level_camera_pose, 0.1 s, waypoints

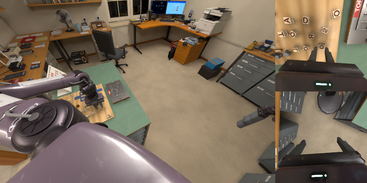R 371 280 71, 0 100 0, -82 0 58, 110. L -287 603 355, 0 100 0, 93 -1 36, 26. Base. Head 35 50. Camera 661, 0 77 64, 100 0 0
R593570268500600500418500558110 L428651339500600500593499536026 B500500500 E500500

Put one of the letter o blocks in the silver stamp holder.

L428651339501600500593499536026 B501500500 E496500
